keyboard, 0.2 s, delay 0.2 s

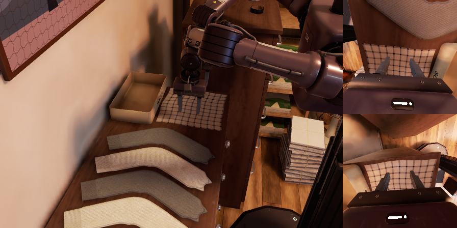R 109 706 1165, 0 100 -1, 97 0 -24, 56. L 63 705 973, 0 100 0, -97 0 23, 56. Base. Camera 766, 0 60 80, 100 0 0

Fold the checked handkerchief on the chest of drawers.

R> f18 s1 L> d1 f19
